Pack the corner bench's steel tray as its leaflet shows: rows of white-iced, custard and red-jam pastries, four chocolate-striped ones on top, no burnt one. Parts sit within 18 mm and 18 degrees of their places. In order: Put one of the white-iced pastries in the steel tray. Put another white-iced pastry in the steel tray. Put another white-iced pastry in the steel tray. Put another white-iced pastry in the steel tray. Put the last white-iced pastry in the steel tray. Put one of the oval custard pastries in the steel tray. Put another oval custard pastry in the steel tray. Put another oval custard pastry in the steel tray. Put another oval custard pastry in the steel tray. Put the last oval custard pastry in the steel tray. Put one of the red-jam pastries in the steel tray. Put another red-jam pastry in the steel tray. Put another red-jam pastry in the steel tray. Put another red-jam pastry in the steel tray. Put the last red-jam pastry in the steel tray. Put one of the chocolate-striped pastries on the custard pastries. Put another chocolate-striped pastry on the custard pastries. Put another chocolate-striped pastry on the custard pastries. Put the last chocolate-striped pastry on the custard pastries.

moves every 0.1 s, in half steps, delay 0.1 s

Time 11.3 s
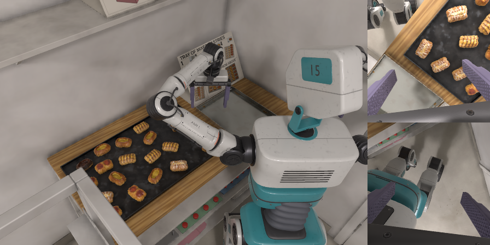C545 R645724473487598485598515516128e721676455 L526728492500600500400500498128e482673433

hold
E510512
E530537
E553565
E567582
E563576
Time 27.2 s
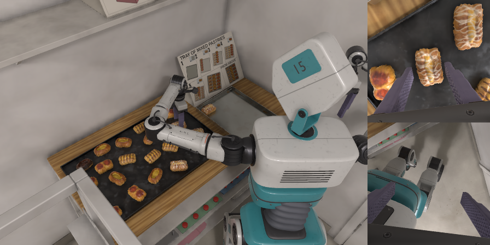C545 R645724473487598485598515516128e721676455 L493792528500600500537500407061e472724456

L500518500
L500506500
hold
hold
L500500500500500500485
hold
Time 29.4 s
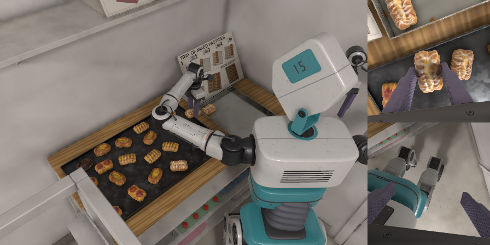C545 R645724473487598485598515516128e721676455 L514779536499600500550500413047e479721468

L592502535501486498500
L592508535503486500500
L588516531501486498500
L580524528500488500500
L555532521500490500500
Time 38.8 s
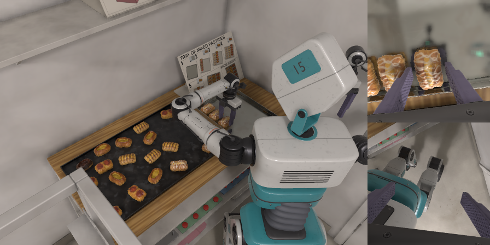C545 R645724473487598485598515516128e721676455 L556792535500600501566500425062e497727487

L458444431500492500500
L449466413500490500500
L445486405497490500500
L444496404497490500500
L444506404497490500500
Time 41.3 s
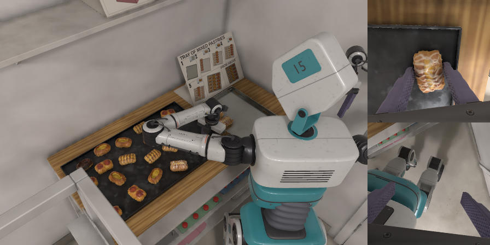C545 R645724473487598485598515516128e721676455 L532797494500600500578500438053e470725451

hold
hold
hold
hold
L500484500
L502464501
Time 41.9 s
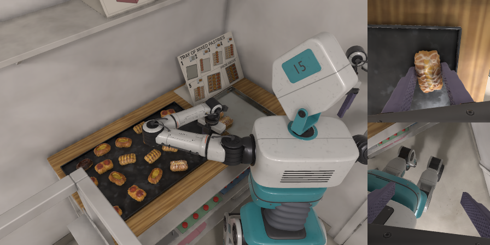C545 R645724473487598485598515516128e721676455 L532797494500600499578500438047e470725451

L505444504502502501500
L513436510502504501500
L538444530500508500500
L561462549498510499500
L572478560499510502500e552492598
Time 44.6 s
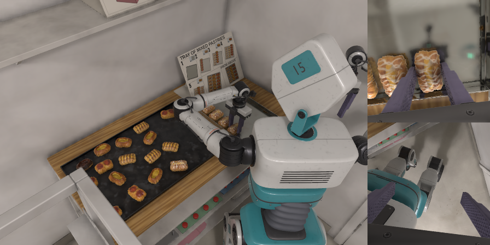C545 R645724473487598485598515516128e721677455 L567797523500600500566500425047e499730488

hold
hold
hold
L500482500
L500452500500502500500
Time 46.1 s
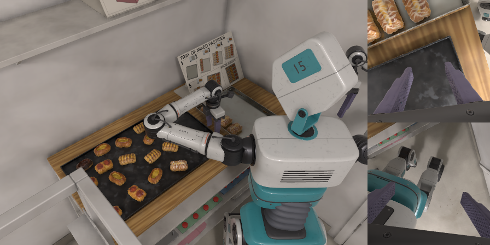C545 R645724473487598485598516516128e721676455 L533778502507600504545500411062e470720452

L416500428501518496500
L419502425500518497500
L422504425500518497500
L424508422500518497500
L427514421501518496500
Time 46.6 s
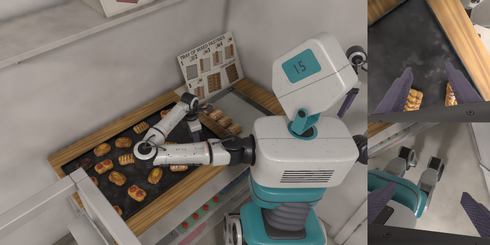C545 R645724473487598485598516516128e721676455 L511778482512599504529500404062e466717414

L429520423501518496500e540494389
L441528435500516497500e535500421
L461536456498512499500
L477532477498508499500
L490518490
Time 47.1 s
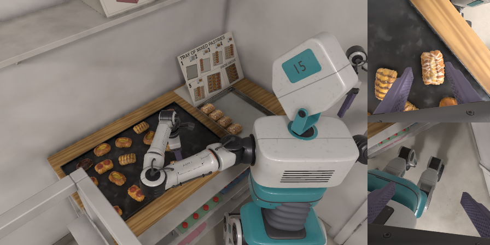C545 R645724473487598485598515516128e721676455 L495784464517599503515500401062e475716388

hold
hold
hold
L503524502500506500500
L508548503500510500500
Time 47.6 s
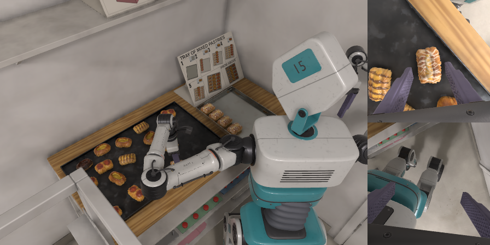C545 R645724473487598485598515516128e721676455 L493786463517598502513500401062e476715387

L504548501
L501534498
L500518500502500501500
hold
hold
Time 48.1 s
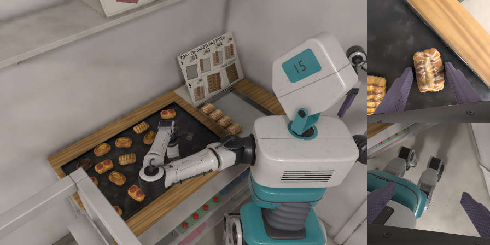C545 R645724473487598485598515516128e721676455 L494796463517599501509500400062e474715389

hold
L500500500500500500484
hold
hold
hold
hold
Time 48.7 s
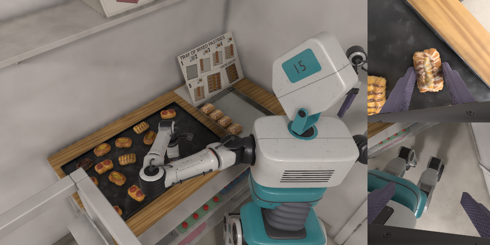C545 R645724473487598485598515516128e721676455 L494796463517599501509500400051e474715389

hold
hold
hold
L500480500e502508497
L502460501
L509440507500496500500
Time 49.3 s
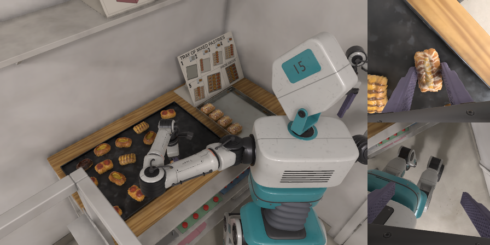C545 R645724473487598485598515516128e721676455 L494793463517599501509500400047e475715389

L521430522500490500500
L541442545498486499500
L561462564498484499500
L572476573500482500500
L577484574500482500500
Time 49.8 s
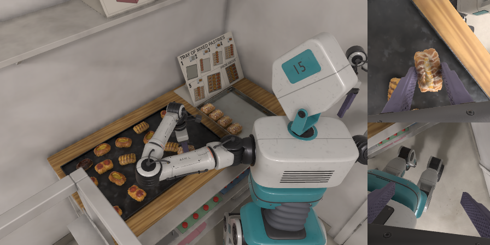C545 R645724473487598485598515516128e721676455 L505779474516599503520500402047e470716398

L581490572501482498500
L582494570501480498500
L586496566501480498500
L589498558501482498500
Re499500502 L591498552501482498500e520506616
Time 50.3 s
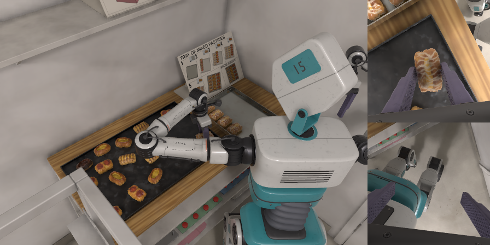C545 R645724473487598485598515516128e721676455 L527777493516599506537500407047e466720431

L595500548501480498500
L599502543501480498500
L599504536501482498500
L600506531501482498500
L601510527501482498500
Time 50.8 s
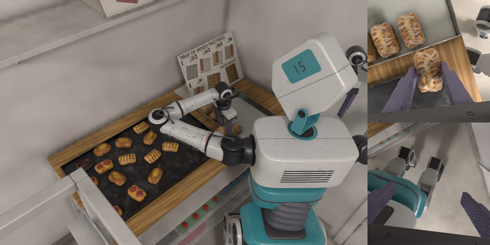C545 R645724473487598485598515516128e721676455 L554778505514599508552500415047e476722463

L599516523501482498500
L592522520501482498500e572508573
L568532514501486498500e555510549
L541536510501490498500e533514526
L517526504
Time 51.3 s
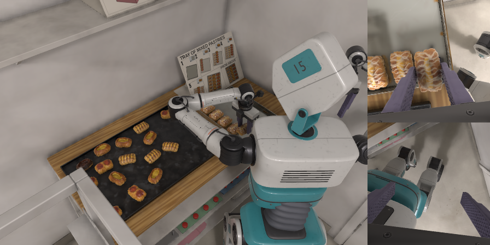C545 R645724473487598485598515516128e721676455 L577784510513599511565500424047e494724485

hold
hold
hold
L499522502
L499544502500498500500
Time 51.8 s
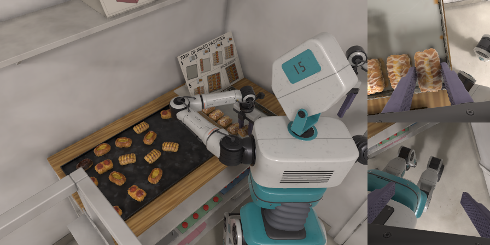C545 R645724473487598485598515516128e721677455 L578787510513598511566500424047e496726486

L500548500
L500538500
L502520501
L500506500
hold
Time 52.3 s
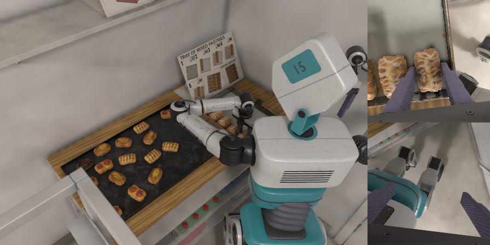C545 R645724473487598485598515516128e721677455 L578796510513598511566500425047e496731486

hold
L500500500500500500515
hold
hold
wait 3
L500494500
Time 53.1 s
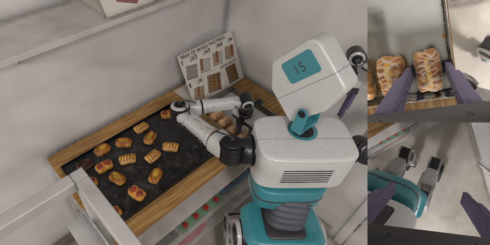C545 R645724473487598485598515516128e721677455 L578796510513598511566500425062e496731486

L497468500
L492442501
L463432498500496500500
L428440497500492500500
L406458496500490500500
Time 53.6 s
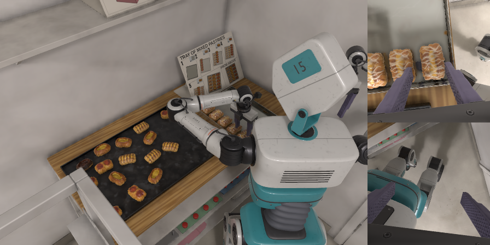C545 R645724473487598485598515516128e721677455 L572784510513598512568500427062e493726484

L396474496500490500500
L390484497500490500500e431482410
L388490495499490502500
L390492497499490502500
L389494498499490502500
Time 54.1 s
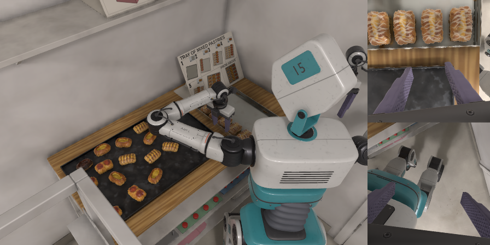C545 R645724473487598485598515516128e721677455 L543778509512598513574500433062e474721461

L390496497500490500500
L390498497502490501500
L389500498500490503500e484490424
L388500495499490502500
L388502495499490502500
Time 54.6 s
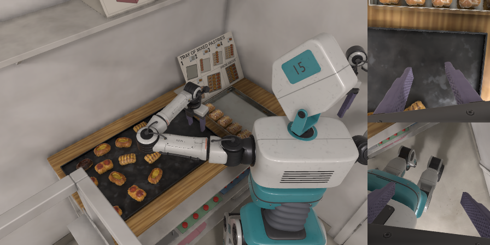C545 R645724473487598485598515516128e721677455 L513777508511598515580500440062e466720437

L390504497499490502500
L389504498499490502500
L389504498502490501500
L390508497502490501500
L390510497500490503500
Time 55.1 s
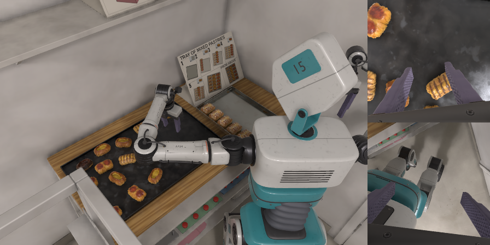C545 R645724473487598485598515516128e721677455 L483778507510598515585499448062e465719424

L392516498500490503500
L402522498500490500500
L427532498500492500500
L453538501500494503500
L477526500
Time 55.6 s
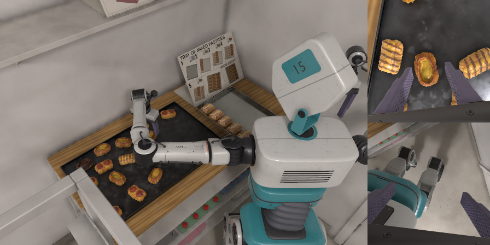C545 R645724473487598485598515516128e721677455 L458785507509598516589499455062e466718422

hold
hold
hold
L504524501500494500500
L506546502500490500500
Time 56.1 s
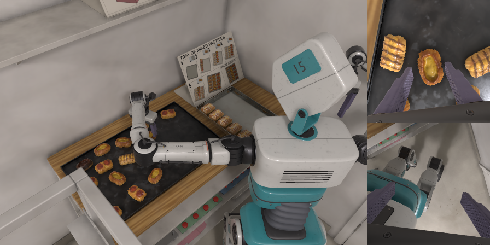C545 R645724473487598485598515516128e721677455 L456787507508598516590500456062e466718422

L506546502500492500500
L502534501
L500518500
hold
hold
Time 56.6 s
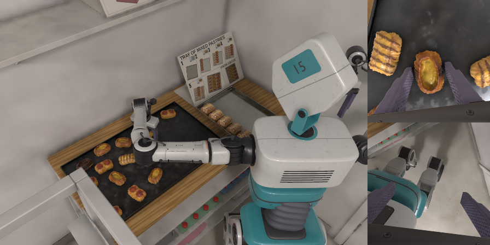C545 R645724473487598485598515516128e721677455 L457796507507598516592500461062e465719423

hold
L500500500500500500484
hold
hold
hold
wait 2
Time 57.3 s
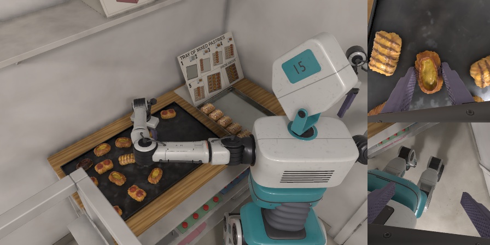C545 R645724473487598485598515516128e721677455 L457796507507598516592500461049e465719423

hold
hold
L500478500
L502456501
L514438508500504500500
L531430522500508500500
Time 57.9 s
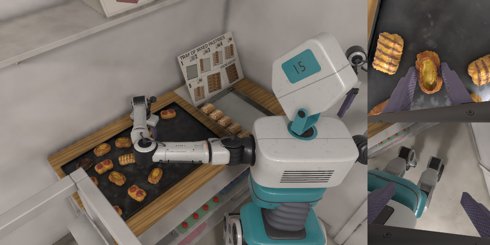C545 R645724473487598485598515516128e721677455 L457792507507598516592500461047e466718422

L556444542500510500500
L578464557499510502500
L590478564497512500500
Re499500502 L591486565498512499500e508504573
L590492567501512498500
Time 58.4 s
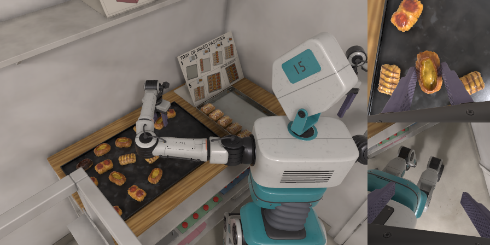C545 R645724473487598485598515516128e721676455 L473779519508599515588500453047e466720434

L590492567503512500500
L591496565500510500500
L591496565500510500500
L591498565500512500500
L590500567501512498500
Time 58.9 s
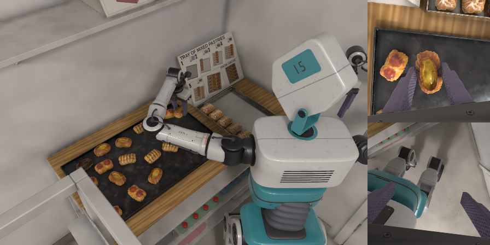C545 R645724473487598485598515516128e721677455 L498777537510599514583500444047e472721456

L590500567501512498500
L591502565500512500500
L591504565502512501500
L589504565503512500500e565492570
L589506565501512498500
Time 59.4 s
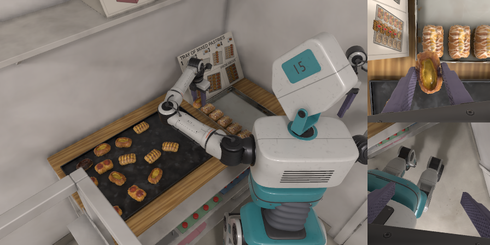C545 R645724473487598485598515516128e721677455 L523778555511599512575500434047e486722478

L590510564501512498500
L588518563502510501500
L581524559502510501500
L561532546503510500500
L538536530503506500500
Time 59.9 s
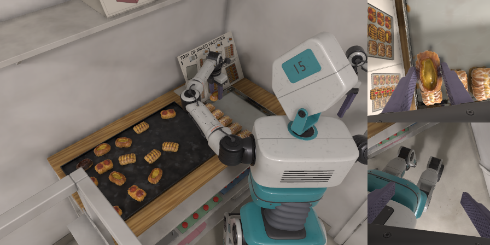C545 R645724473487598485598515516128e721676455 L547781572513599511568499427047e510721495

L514526514
hold
hold
hold
L500500500500502500500
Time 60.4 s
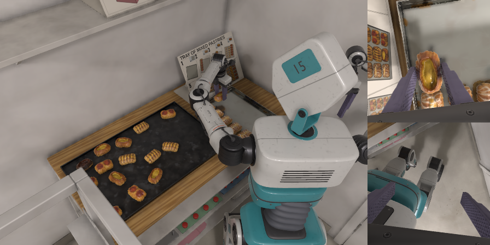C545 R645724473487598485598515516128e721676455 L552787576513598511566500425047e517723498

L502504501
L500522503
L498542503
L497546500
L500538500
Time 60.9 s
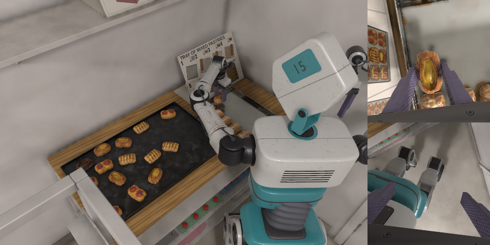C545 R645724473487598485598515516128e721676455 L552791576513599511565500424047e517726498

L500520500
hold
hold
L500500500500500500515
hold
hold
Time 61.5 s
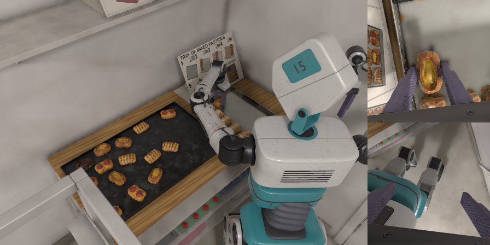C545 R645724473487598485598515516128e721676455 L552796576513599511565500424047e518728498

hold
hold
hold
L500496500
L500470500
L494444498500502500500
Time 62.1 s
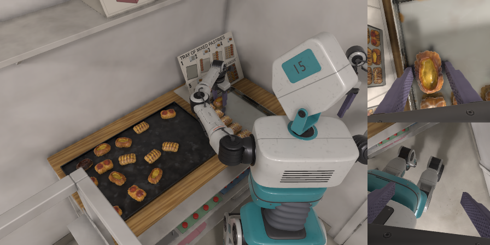C545 R645724473487598485598515516128e721676455 L552796576513599511565500424062e518728498

L469434481499506502500
L442442464499510502500
L424458455499512502500
L414474447498514503500
L411482445498514503500
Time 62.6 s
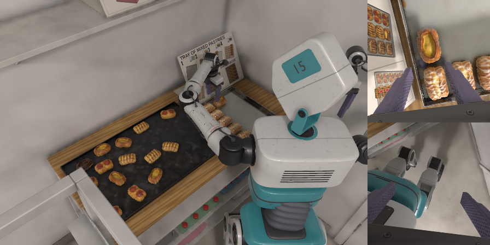C545 R645724473487598485598515516128e721676455 L538781568512599510559501419062e505722493

L411488445496512502500
L410492446496512502500
L410494446498512503500
L411496445498512503500
L410496443496514505500
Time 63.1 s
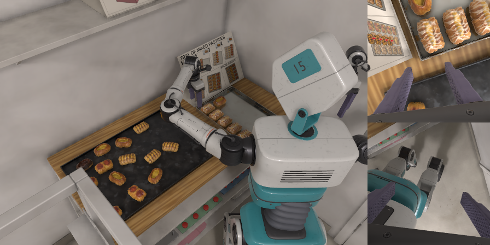C545 R645724473487598485598516516128e721677455 L514778553511599507549501413062e487721478

L408498445496514505500
L410498446498512503500
L410500443498512503500
L410500443498512503500
L410500446498512503500
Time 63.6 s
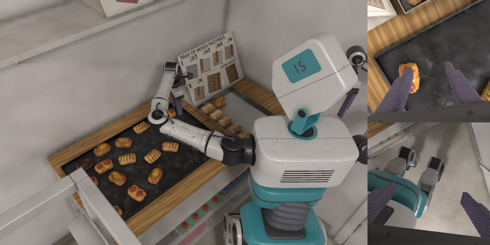C545 R645724473487598485598515516128e721676455 L489778538508600504538501407062e475721463

L410502446498512503500
L408502445499512504500
L408502445499512504500
L410504446499512504500
L410506446498514503500
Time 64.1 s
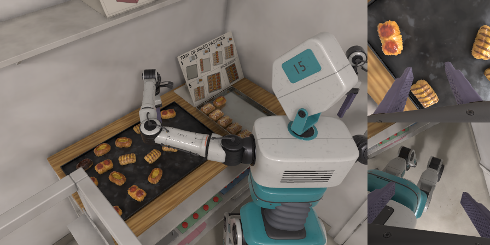C545 R645724473487598485598515516128e721676455 L464778523506600503527501404062e469720448

L410506446498514503500
L410506446499512504500
L411508445501512506500
L410512446499512504500
L413516449499512504500
